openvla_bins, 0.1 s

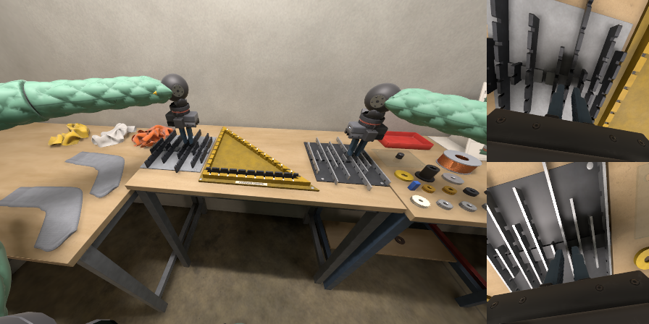R 435 -38 639, 1 78 63, 99 7 -9, 16. L -234 -92 687, 0 78 63, 99 6 -8, 15. Base. Head 6 39. Camera 416, 0 -78 -63

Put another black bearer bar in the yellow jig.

128 128 128 128 128 128 36 128 132 131 128 129 129 35 128 128 128 128 128
